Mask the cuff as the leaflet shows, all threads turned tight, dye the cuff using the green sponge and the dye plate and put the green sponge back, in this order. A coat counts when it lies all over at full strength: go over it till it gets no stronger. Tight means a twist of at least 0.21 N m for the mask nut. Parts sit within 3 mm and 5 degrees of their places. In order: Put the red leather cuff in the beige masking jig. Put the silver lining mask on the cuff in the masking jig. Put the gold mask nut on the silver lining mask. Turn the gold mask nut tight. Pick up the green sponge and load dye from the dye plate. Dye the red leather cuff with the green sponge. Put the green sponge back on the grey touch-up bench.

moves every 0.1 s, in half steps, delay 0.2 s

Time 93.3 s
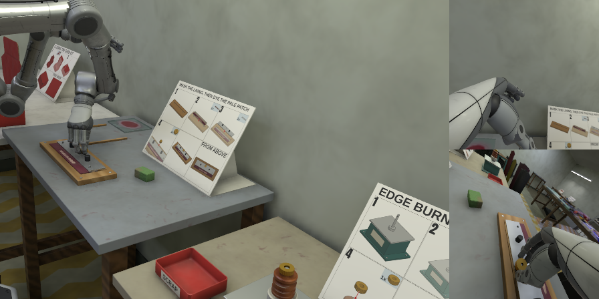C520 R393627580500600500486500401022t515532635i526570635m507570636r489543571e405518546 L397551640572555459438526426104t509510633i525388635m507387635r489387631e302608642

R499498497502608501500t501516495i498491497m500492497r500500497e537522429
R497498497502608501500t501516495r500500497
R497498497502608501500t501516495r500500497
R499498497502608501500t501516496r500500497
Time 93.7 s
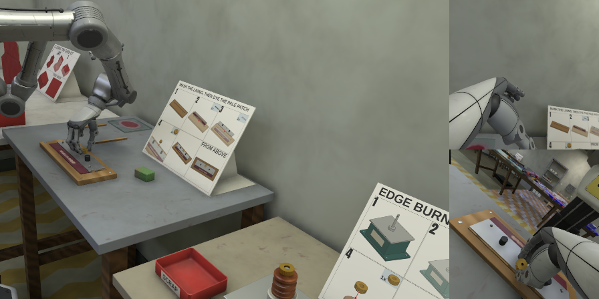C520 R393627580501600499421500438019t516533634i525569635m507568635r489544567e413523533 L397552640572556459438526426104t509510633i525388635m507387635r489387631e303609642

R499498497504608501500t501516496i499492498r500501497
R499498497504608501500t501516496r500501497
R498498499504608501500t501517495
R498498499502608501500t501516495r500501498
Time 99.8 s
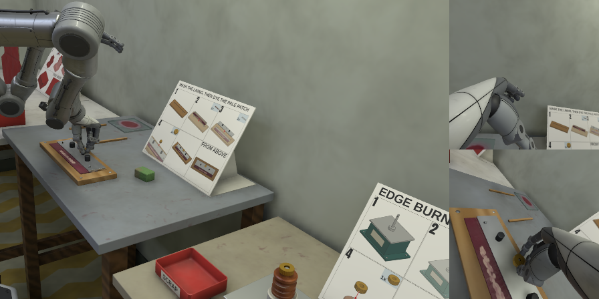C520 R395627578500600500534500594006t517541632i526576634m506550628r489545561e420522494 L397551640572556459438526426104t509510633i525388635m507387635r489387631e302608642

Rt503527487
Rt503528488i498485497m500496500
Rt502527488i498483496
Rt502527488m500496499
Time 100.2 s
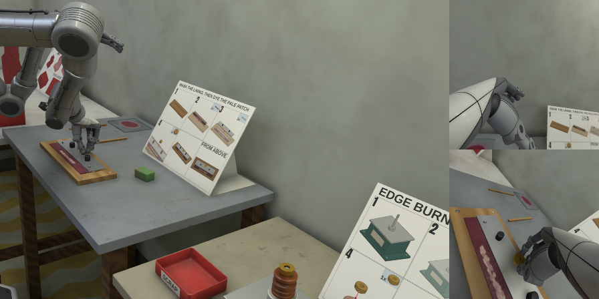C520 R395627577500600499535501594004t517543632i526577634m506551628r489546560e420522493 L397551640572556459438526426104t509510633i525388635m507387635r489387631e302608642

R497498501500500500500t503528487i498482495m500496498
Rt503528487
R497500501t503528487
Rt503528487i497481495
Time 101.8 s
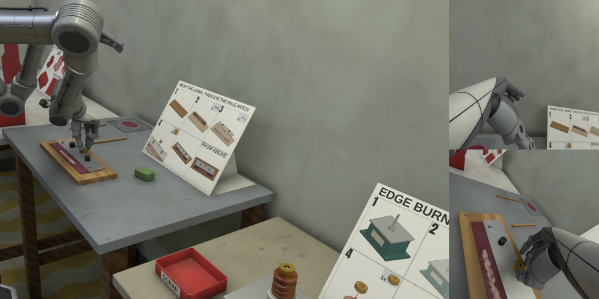C520 R393625580500600500524500597022t516534634i526582635m507563633r489543567e420520494 L397551640572555459438526426104t509510633i525388635m507387635r489387631e302608642

R498504499499498502500i500490500
Rt500499500i500495500
Rt500501500i500497500
R499504497t501515496i499494498m500496499r500500499
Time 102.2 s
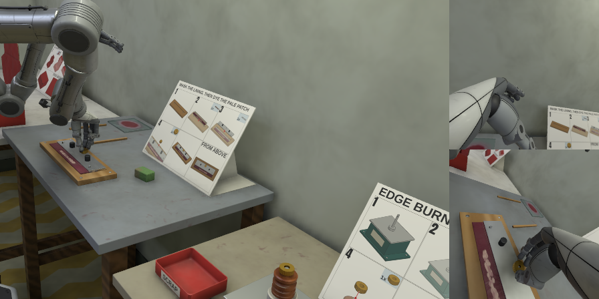C520 R393625580500600500522500597016t515532634i526567636m506561634r489543571e420519494 L397551640572556459438526426104t509510633i525388635m507387635r489387631e302608642

R499506497t503528490i498488495m500490496r500500497
R499516497t504532486i498485494m499487494
R499522497t503527488i498488495r500500497
R498528499t502524490i498489496m500498499r500500497
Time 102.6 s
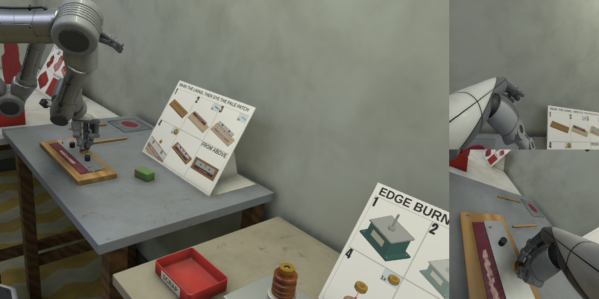C520 R393625580500600500522500597002t517539633i525563634m506553630r489543568e420520494 L397551640572555459438526426104t509510633i525388635m507387635r489387631e302608642

R498534499498504499500t502520492i498491497m500502502r500500497
R497534497498518499500t501516494i499493498m500505503r500500497e502532516
R497534497497532501500t500511496i499496499m500506503r500501497e503534520
R494534498497538501500t500506498i499498500m501506503r500501497e504540523
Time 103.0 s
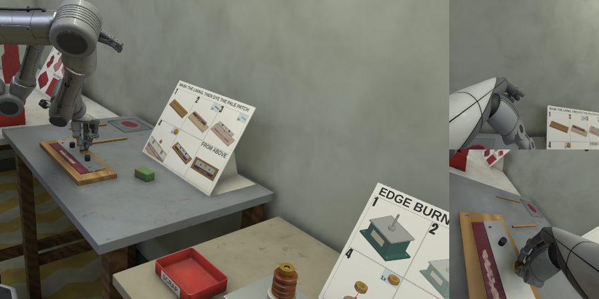C520 R393625580501600501527498596002t517539633i525563634m506552630r489543565e420521494 L397551639572556459438526426104t509510633i525388635m507387635r489387631e302608642

R494534498497540501500t500505499i499499501m501505503e501544529
R492532499497540501500t500508498i499498500m500502501r500501498e502542531
R492532499497540501500t501514496i499496500m500499500e501542535
R492534499498540499500t501515495i499495499m500498499r500502499e499546539
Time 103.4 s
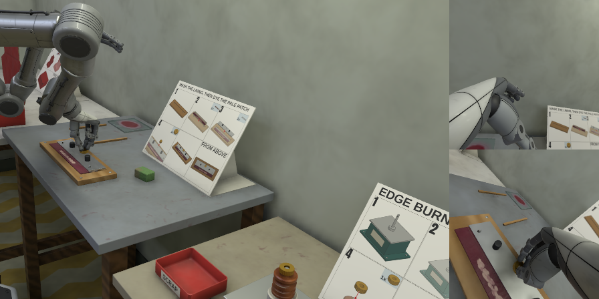C520 R393625580500600501549499587005t517538633i525562633m506556632r489544562e421523497 L397551639572556459438526426104t509510633i525388635m507387635r489387631e302608642

R491534501498540499500t501519494i499494498m500496498e501548539
R493534501499540502500t501518494e499548539
R495532502499536502500t501517495m500499500
R495532502498522499500t501514495i498494498
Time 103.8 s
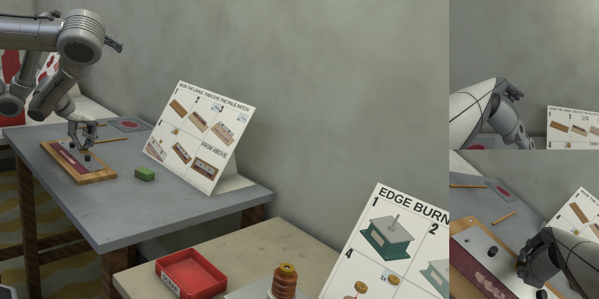C520 R393625580501600501571499571002t517539632i526563634m506554631r489546561e420526503 L397551639572556459438526426104t509510633i525388635m507387635r489387631e302608642

R497532503498510499500t501513496i498495499m500502501
R497532503t500511497
Rt500510497i499495499m500502501
R499528502t500509498i499496499
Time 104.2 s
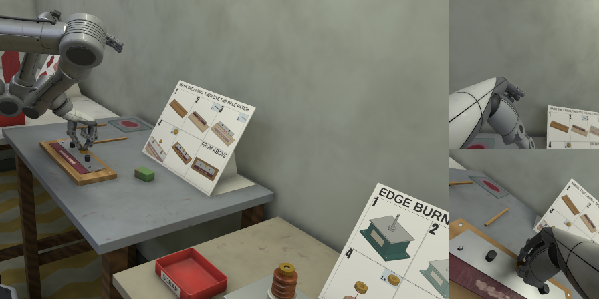C520 R392625580500600501579499561002t517540632i525563634m506555631r489546561e420529506 L397551639572556459438526426104t509510633i525388635m507387635r489387631e302608642

R503520499t500509498
R506510496498500499500t500508498i499497499m500502501
R506504496500494500500t499502499i499501500m500507502r500499503
R506500496500480500500t498494501i500506501m500513503r500497507
R504500495500450500500t498490502i500510502m501516503r500498507e503474460
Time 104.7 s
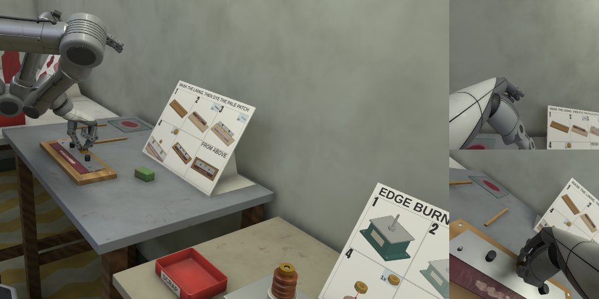C520 R392625580500600500579500562003t517540632i525563634m506556632r489546561e420528505 L397551640572555459438526426104t509510633i525388635m507387635r489387631e302608642

R502500496500424500500t498489502m501514503r500499506
R499502497500412500500t498490501i500504500m501512502r500500505e499468448
R498500499502420501500m500504501
R499498497502450501500t500499500m500499500
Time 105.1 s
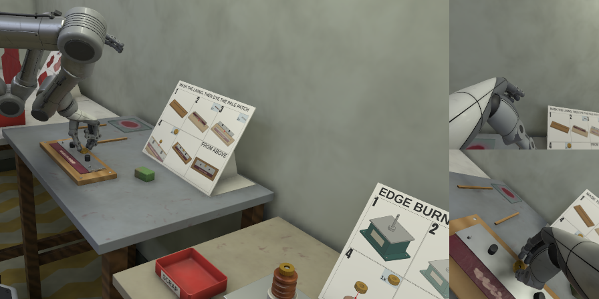C520 R393625580500600499550500587026t515529634i525572636m507572635r489544569e421522496 L397551640572556459438526426104t509510633i525388635m507387635r489387631e302608642

Rt500502500
hold
Rt500503500i500499500m500498500
Rt501505500i500496500m500495500
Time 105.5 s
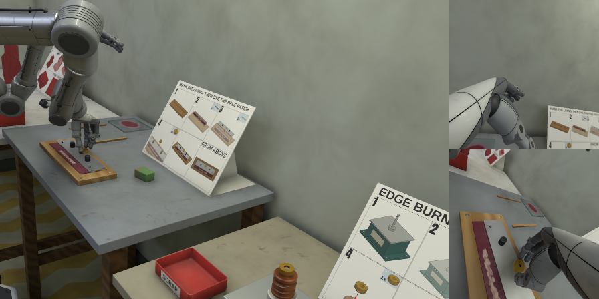C520 R394625580500600500522500597029t515527634i525572635m507573635r489544572e420521493 L397551640572556459438526426104t509510633i525388635m507387635r489387631e302608642

Rt501505500m500495500
Rt501504500i500496500m500495500
Rt501504500i500496500m500495500
Rt500501500i501500500m500499500
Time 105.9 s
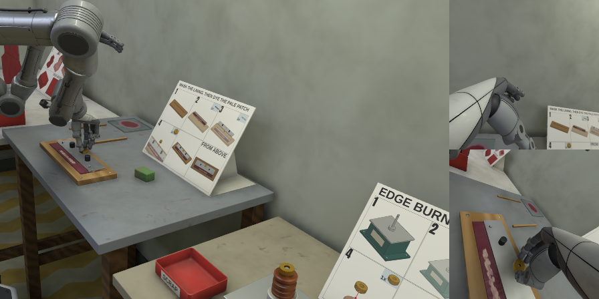C520 R393625580500600500522500597021t515532634i525569635m507569635r489544572e420521493 L397551640572556459438526426104t509510633i525388635m507387635r489387631e302608642

Rt500507498i500498499m499498498r500500498
Rt501508498i499496499m499496498r500500497
Rt501507498
Rt500506498m500496499r500500498
R496502499t500505499i500497500m500496499r500500498
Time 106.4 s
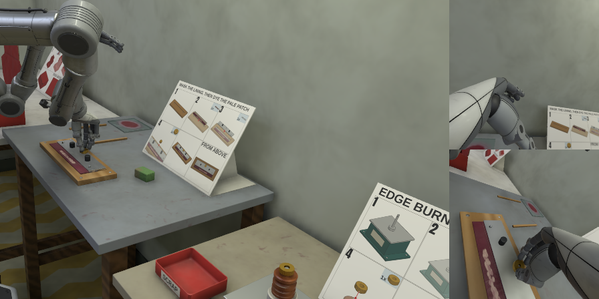C520 R393625580500600500522500597011t517538633i525566635m506565635r489544569e420521493 L397551640572556459438526426104t509510633i525388635m507387635r489387631e302608642

Rt500506498i500497499m500495498
R496506499t500507498i500496499r500500498
R496514499t500508498m500494498
R496522499t500509497i499497499r500501498
R496532499t501511497i499496499m500494498e503526510
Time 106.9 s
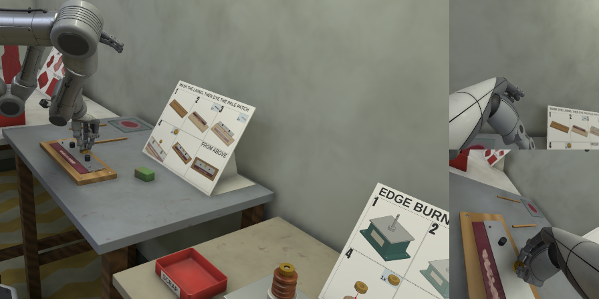C520 R393625580500600501522499597009t517539633i525563634m506564635r489544566e420521492 L397551640572556459438526426104t509510633i525388635m507387635r489387631e302608642

R496536499497504501500t501512496m500493497
R497538497497518501500t501513496i499496499r500500499
R495538496499532502500t501514495i499495498m500492496r500500498
R493538497499538502500t501516495r500501498
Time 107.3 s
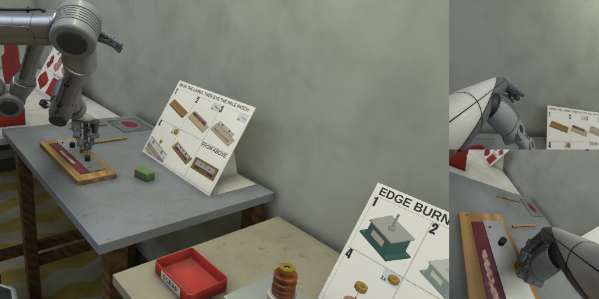C520 R394625580501600501527499596009t517538633i525563634m506564635r489545565e420521494 L397551639572555459438526426104t509510633i525388635m507387635r489387631e302608642

R493538497499540502500t501517495i499495499m500491496e503548525
R490536498500542500500t501518495i499494499
R489536500500542500500t501519493i498494498m499490495
R488538502497542501500t502520493i498494498m499489495
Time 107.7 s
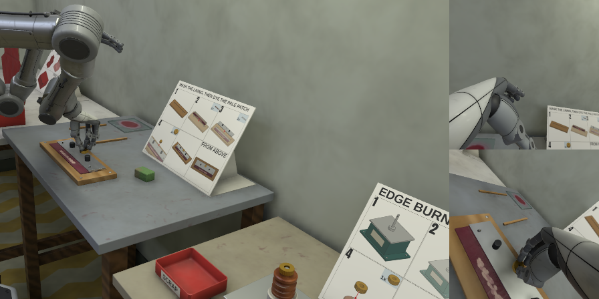C520 R394625580501600501551499586008t517538633i526562634m507564635r489546563e421525497 L397551639572556459438526426104t509510633i525388635m507387635r489387631e302608642

R488538502497542501500t502521492i498493497r500500499e499552540
R488536504499542502500t502522492e497550544
R488536504499538502500t502523491i498492497m499487494r500500499e496548542
Rt502524490i498491497r500501499e497542529
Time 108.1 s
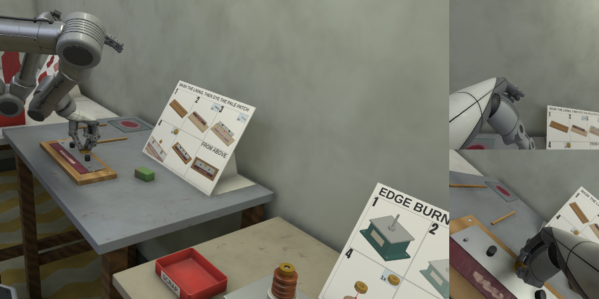C520 R393625580501600500573499568009t517538633i526562633m507566635r489546562e421529502 L397551639572556459438526426104t509510633i525388635m507387635r489387631e302608642

R490536503500510500500t502525490m499485493r500501499
Rt502526490
Rt502525490r500500499
R495532502t502525490
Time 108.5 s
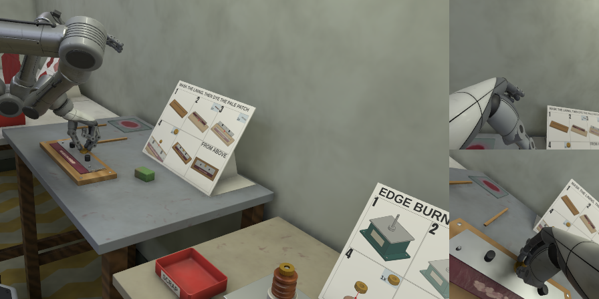C520 R393625580501600501579499561009t517539632i526562634m506566636r489547561e420531505 L397551639572556459438526426104t509510633i525388635m507387635r489387631e302608642

R498522499t502524490
R501512496499500502500t502523491i498492497m500486493
R501504496499494502500t501514495i499497499m500492496r500499503
R502494496500492500500t500502500i499503501m500498499r500499506
